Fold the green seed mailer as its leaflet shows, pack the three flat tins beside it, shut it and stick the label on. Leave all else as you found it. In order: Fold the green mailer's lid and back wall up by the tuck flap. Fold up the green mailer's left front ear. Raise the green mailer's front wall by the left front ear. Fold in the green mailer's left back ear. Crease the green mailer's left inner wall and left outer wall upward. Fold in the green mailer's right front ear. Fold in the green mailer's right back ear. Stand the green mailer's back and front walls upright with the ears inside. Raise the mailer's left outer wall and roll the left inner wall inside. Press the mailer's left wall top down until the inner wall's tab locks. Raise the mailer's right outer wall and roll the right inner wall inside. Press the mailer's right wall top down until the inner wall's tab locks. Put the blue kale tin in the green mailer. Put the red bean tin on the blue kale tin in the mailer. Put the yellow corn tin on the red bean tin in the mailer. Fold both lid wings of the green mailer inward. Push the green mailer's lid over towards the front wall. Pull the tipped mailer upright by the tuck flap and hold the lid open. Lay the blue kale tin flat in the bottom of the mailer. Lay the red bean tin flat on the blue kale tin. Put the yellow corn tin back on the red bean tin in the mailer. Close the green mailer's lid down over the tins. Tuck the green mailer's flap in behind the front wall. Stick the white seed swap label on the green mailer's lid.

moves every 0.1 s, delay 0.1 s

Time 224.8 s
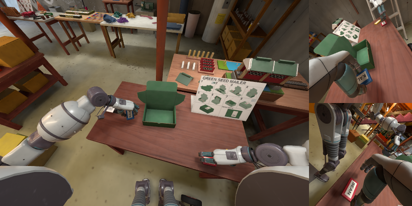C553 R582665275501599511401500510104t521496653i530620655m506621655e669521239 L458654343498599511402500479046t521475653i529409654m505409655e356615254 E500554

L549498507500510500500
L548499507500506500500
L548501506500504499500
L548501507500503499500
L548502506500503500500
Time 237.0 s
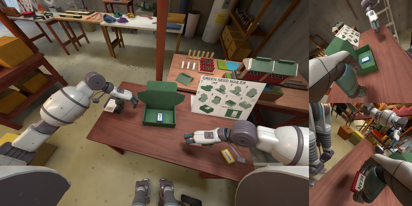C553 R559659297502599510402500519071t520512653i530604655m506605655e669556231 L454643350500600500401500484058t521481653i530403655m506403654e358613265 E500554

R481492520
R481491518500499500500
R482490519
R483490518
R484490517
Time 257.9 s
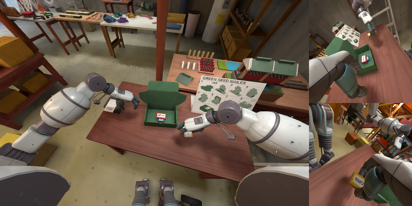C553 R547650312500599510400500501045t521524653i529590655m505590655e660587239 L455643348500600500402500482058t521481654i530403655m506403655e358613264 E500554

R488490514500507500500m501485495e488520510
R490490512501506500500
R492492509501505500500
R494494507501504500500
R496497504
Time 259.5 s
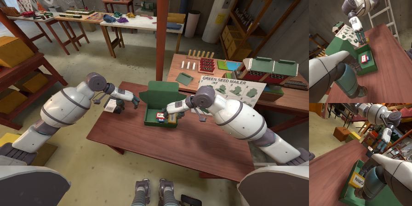C553 R525648335501600509401500515045t521524653i529590655m505590655e639614259 L456643348500600500402500482058t521481654i530403655m506403655e358613264 E500554

R466514532
R471523528
R481532518
R492537508e486514494
R499536502
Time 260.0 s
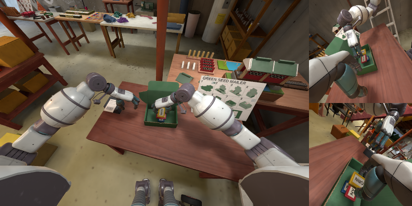C553 R510660349502600509401500515045t520524653i529590655m505590655e621625273 L456643348500600500402500482058t521481654i530403655m506403655e358613264 E500554

R500533499501500500500
R500525499
R500517499
R500508500
Rt503537490
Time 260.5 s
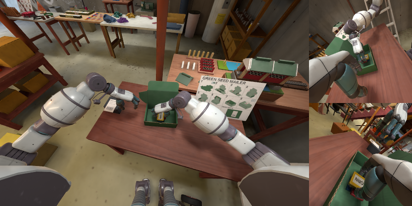C553 R510673349502599510401500515045t520524653i529590655m505590655e618630269 L455643348500600500402500482058t521481654i530403655m506403655e358613264 E500554

hold
hold
Rt503532492i501480495m501487496
Rt501513498i500491499m500494499
Rt500499500i499500500m499500500
Ri499501500m500501500
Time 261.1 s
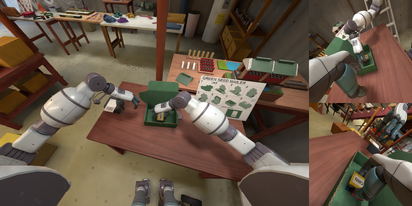C553 R510673349501599510401500515046t521523653i529590655m506590655e618630269 L455643348500600500402500482058t521481654i530403655m506403655e358613265 E500554

hold
Rt500501500i500502500m500501500
Rt500499500i500503500m500503500
Rt501495500i500507500m500506500
Rt501493500i501512500m500508500
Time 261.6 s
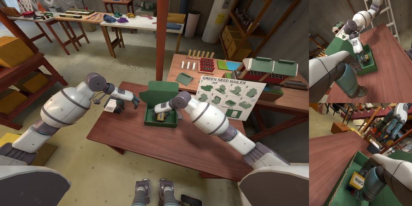C553 R510674349502599510401500515054t520519653i529593654m505594655e618630269 L455643348500600500402500482058t521481654i530403655m506403655e358613265 E500554

Rt501492500i501512500m500510500
Ri501506500
Rt500498500m500503500
hold
hold
R501481501t500502500i500499500m500498499 L508495505502511500500
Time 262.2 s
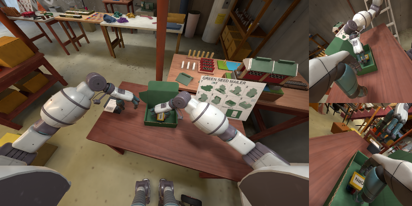C553 R510674349502599510401500515071t521512653i530604654m505603655e618630269 L455643348500600500402500482058t521481654i530403655m506403655e358613265 E500554

R503463501t500505500i500495500m500495499 L516491510503523499500
R513457499t500505500i500495500m500495500 L519488513503528498500
R524467495t500504500i500495500 L518490513503528499500
R537478491t500503500i500498500m500499500 L517489513503528499500
R547488488t501511499i500493499m500497499 L516488512503528499500
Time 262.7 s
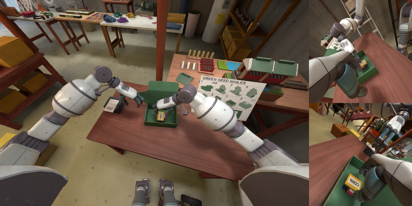C553 R515658348502599511401500515061t521517653i530599655m505598655e624624271 L462639353503600505402502519058t521481654i530403655m506403655e366614278 E500554

R552495487499500500500t500501500i500499500m500499500 L513491513503528499500
R551494490499499500500e535473473 L510494516503527499500
R545490497499494500500 L508499523503522500500
R537484504499488500500 L505504530503517502500
R527476512499480500500 L503508533503514502500e520488529
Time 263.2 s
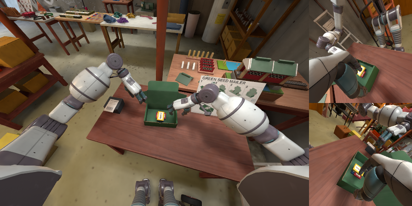C553 R540653344501599510401500511057t521519653i530597654m505597655e642610259 L469635362508599508422501563058t521481654i530403655m506403655e378611297 E500554

R519471516499473500500 L504510531503512502500e513481527
R514469518499470501500 L511509521503508502500e511485521
R512470518500470501500 L519505510
R511479521500473499500 L525504500501499500500
R511490527501477498500 L525501497
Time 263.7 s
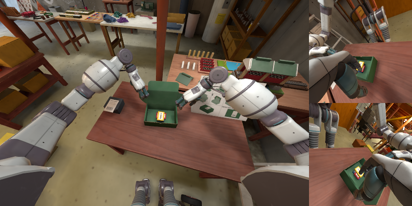C553 R551638351495599510406498466057t521519653i530597655m505597655e643602271 L474639374507599511435497576058t521481654i530403655m506403655e387605309 E500554

R508501532502481497500 L516501497
R503509533502484497500 L506501499500499499500
R492509527502490497500
R481507518502495498500
R474504508501499498500
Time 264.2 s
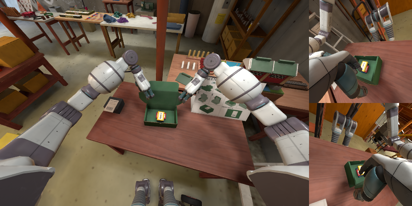C553 R553638365494599511421502438057t521519653i530597655m505597655e632602288 L481640373507599511433497574058t521481654i530403655m506403655e391607310 E500554

R473503502501501499500
R482501500
hold
hold
hold
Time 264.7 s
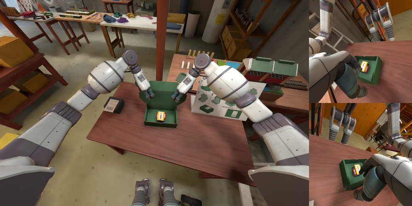C553 R544639368496599512422504438057t521519653i530597655m505597655e626605293 L481640373508599511433497574058t521481654i530403655m506403655e391607310 E500554

R499500500500508502500 L502499499500492499500
R497499500500516503500 L503499499500485498500
R496498498500519504500 L503499498500482497500
R496498497501519504500 L503498497500481496500
R497498494501519504500 L502498494500481495500
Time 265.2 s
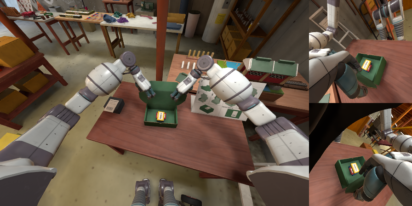C553 R542639368495599513412501453057t521519653i530597655m505597655e629607289 L482639373508599512421498562058t521481654i530403655m506403655e388609306 E500554

R498498491500519505500 L501498491499481494500
R497497490500519506500 L502498490499481494500
R496498490500519507500 L502498490499481494500
R495498490501518507500t502501500 L504498489499482493500t502499500
R493498490501518508500 L505498488499482492500
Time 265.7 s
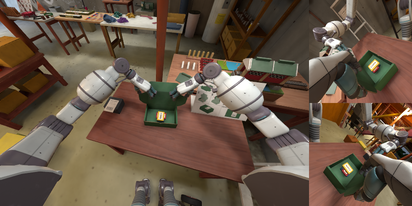C553 R541638364491598515401493486059t520517653i530597655m506597655e635609276 L483638369512598514405507531060t519483653i530403655m506402655e381615295 E500554

R489499489501517508500 L508499488500483492500t503497500
R485499488501515508500t504503500 L512500486500486493500
R481500490501510506500t503505500 L517500486500490494500t503495500
R480500492501505505500t503506500 L520501488500494495500
R486501496501502503500 L514501494t502494499
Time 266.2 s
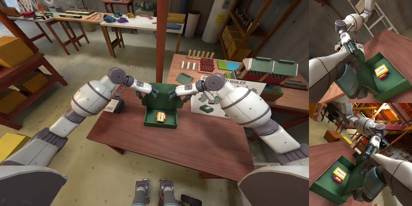C553 R534637359484597520403481513061t522515653i530597655m506597655e638613264 L489637363520596517402519504061t521484654i530403655m506403655e377621283 E500554

Rt501507499 L506501498t502494499
Lt501494499
R499501500t501506499
hold
R505497501499501501500t500504500 L495497502499500499500
